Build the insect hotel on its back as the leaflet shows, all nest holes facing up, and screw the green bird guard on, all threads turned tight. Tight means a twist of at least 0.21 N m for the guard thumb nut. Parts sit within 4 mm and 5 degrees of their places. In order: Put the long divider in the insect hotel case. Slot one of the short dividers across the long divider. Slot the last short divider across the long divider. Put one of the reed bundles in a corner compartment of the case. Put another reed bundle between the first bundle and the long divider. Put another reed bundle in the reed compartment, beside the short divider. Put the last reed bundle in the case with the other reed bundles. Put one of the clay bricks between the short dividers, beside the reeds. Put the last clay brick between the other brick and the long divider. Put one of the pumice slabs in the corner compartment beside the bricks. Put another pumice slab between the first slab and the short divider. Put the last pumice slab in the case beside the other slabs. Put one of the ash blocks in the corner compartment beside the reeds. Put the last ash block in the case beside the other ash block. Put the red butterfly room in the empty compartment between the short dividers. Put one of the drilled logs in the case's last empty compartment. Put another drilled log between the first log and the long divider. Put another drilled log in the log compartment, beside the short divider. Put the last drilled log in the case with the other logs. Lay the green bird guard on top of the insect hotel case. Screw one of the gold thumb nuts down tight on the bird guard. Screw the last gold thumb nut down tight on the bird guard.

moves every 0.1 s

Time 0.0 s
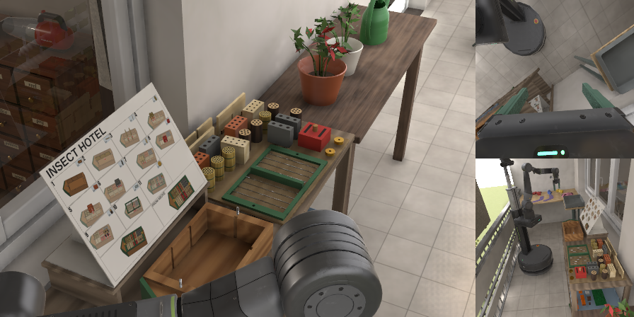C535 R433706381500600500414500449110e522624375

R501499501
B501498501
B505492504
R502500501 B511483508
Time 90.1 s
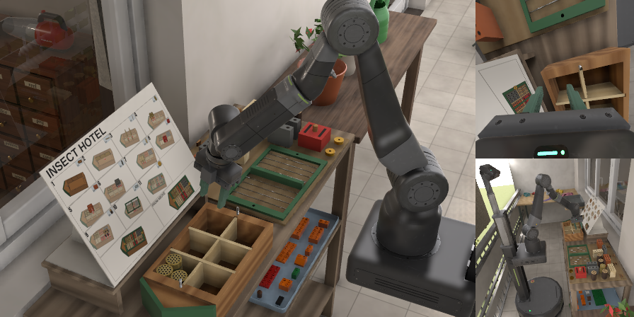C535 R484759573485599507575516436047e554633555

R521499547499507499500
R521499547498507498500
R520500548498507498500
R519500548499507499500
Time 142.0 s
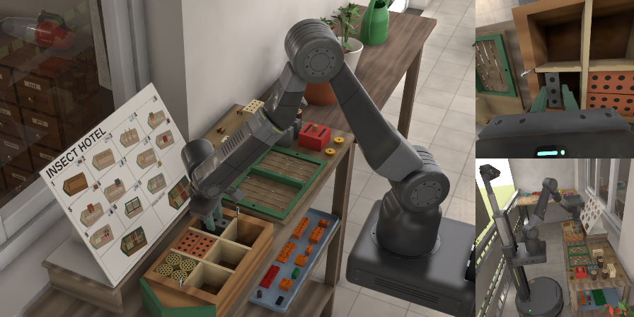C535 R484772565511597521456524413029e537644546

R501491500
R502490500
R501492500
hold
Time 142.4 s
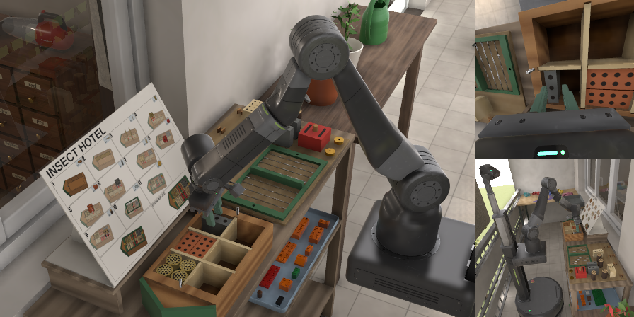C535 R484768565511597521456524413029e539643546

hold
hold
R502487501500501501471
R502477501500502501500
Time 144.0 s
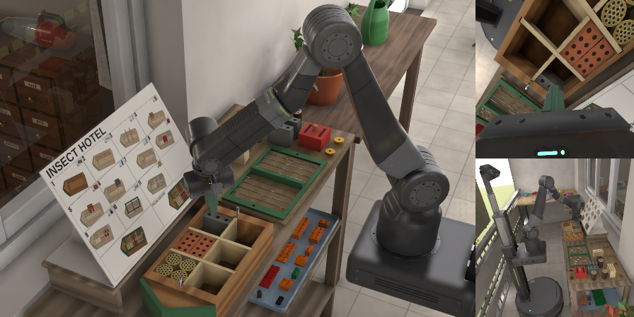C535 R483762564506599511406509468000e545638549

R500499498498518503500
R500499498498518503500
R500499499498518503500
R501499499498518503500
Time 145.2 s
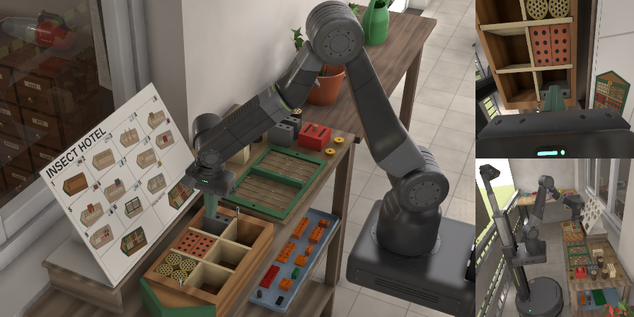C535 R482762562500600500410500544000e546638551

R501513500
hold
R502499500
R502501500
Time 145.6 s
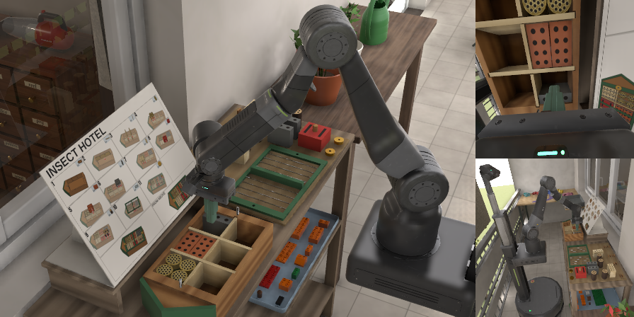C535 R482767562500600500410500545000e543639551

R501508500
R501515500
R501519501
R501521501
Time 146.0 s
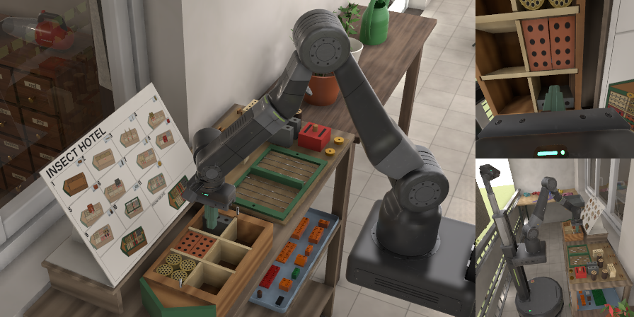C535 R482772562500600500410500544000e539642550

R501520500
R501517500
R502510502
R503503503
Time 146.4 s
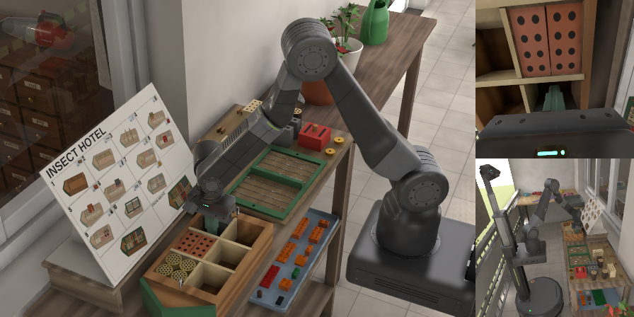C535 R482780562500600500410500544000e534646550

R503499504
R503499504
hold
hold
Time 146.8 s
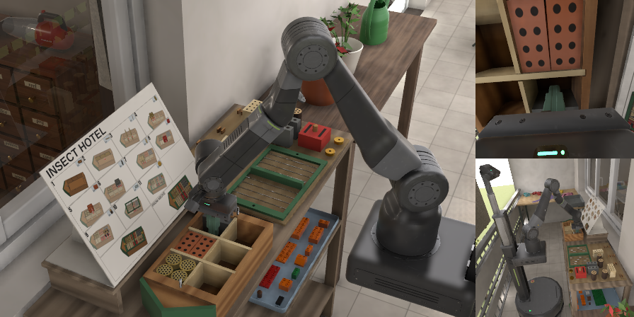C535 R483781563500600500410500544000e534646551

R501498499
R500495498
R500487498
R500479498
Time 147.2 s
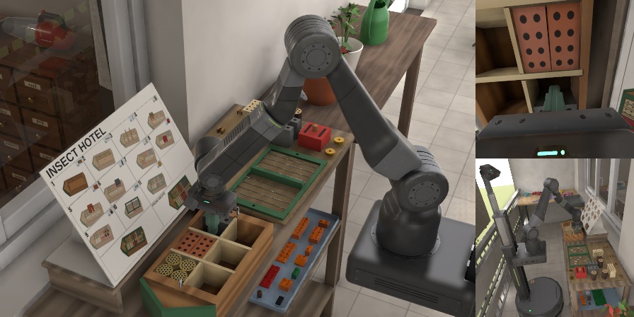C535 R483777562500600500410500544000e536644550

R500474498
R500473499
R501476499
R501481499
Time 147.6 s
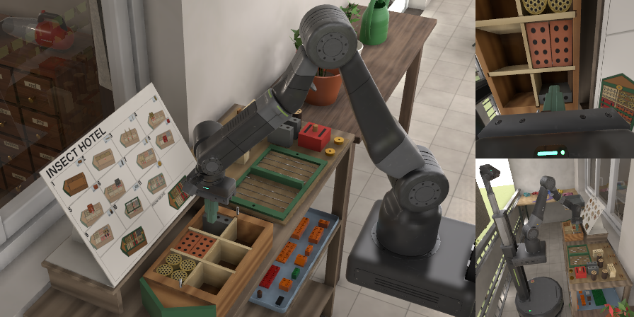C535 R483766562500600500410500544000e543639551

R501489500
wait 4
R501499500
hold
hold
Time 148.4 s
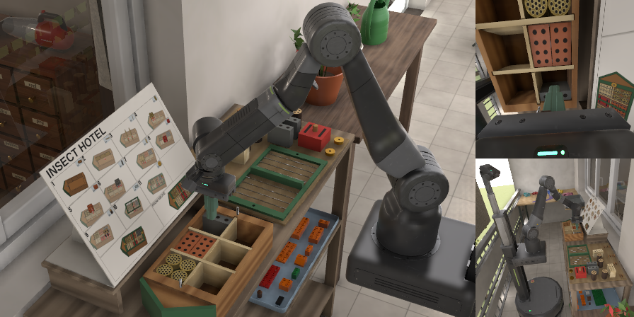C535 R482765562500600500410500544000e545638551

R503489505500499500500
R506479513500496500540
R513483528500489500540
R519494542500484500540
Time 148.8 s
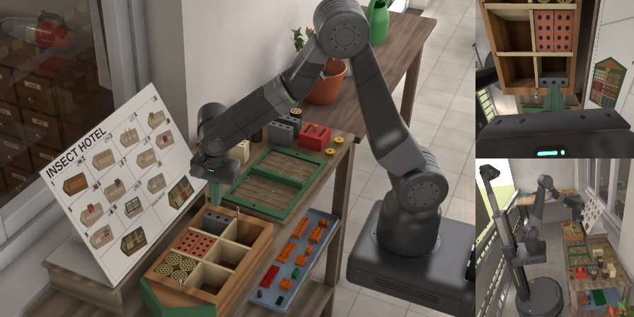C535 R486759570500600500406500534008e550635554

R521499549500482500540
R521499549500481500522
R521499549500481500500
R521499549501481500500
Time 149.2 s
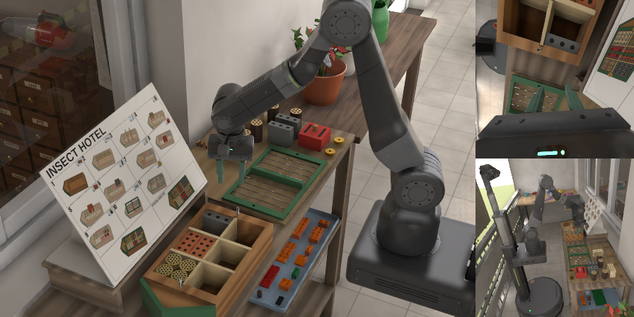C535 R494759589500600499400500509041e554634564

R521499549501481500500
R522500549501481500500
R522500549501481500500
R521500548500481500500
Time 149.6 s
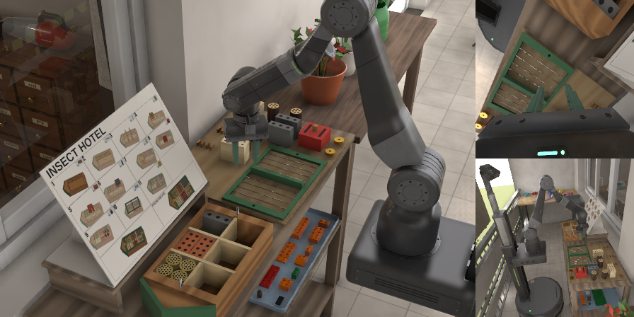C535 R503759611499600500402499480041e556634573

R520499548500481500500
R521499549501481499500
R522499548501481499500
R521500548501481500500
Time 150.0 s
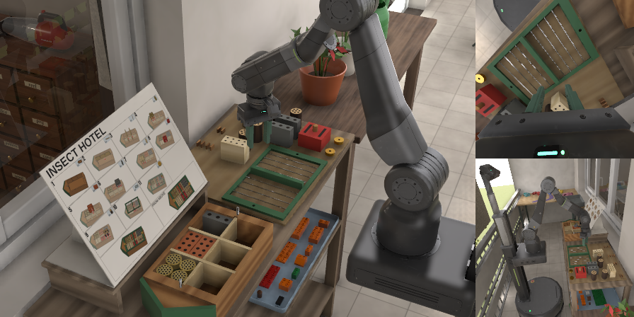C535 R514759635500600499414499450041e558635584

R521500548501481500500
R521499548501482500500
R520499548501482500500
R520499548501481500500
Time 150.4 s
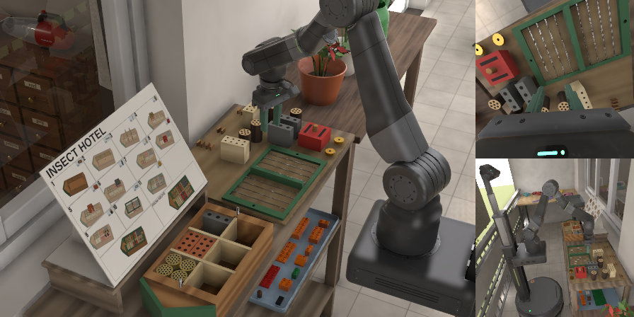C535 R523759657500600499431499427041e560639596

R521500548501481500500
R520502545501482500500
R515511532500487499500
R509518518500492499500
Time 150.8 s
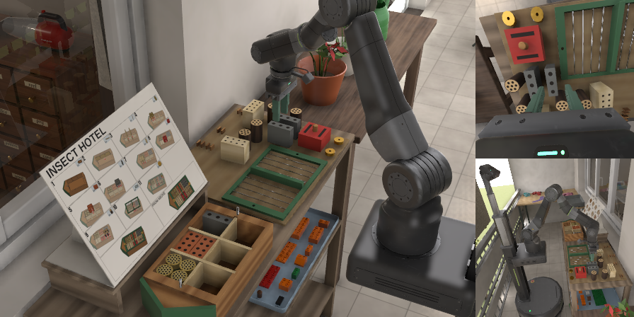C535 R530761673500600499449499414041e561645608

R504512507
R501503501
R500499498
hold
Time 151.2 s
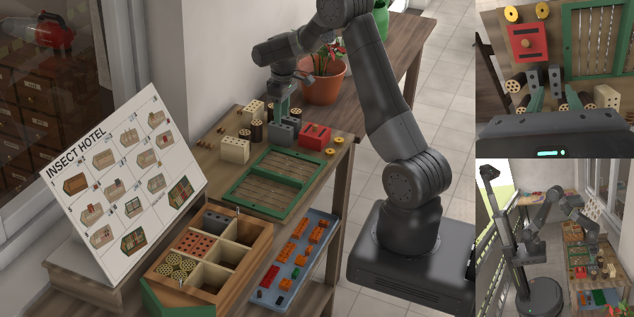C535 R531764675500600499451500413041e560647610

hold
hold
R500499498
R500499497
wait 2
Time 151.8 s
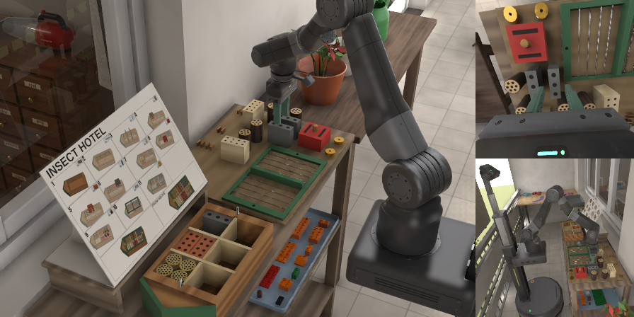C535 R530764675500600499451500413041e560646610

hold
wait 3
R500508499
R500517499
R500518499
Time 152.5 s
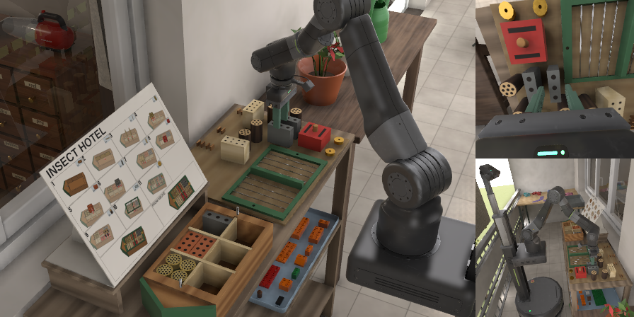C535 R530768675501600499451500413041e559648612

R501514499501500501500
R501508498
hold
hold
R501498499500500500460
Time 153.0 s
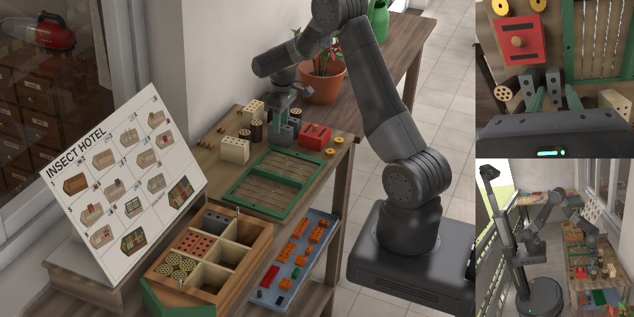C535 R530773675500600500451500413041e557650613

hold
R500499499
hold
hold
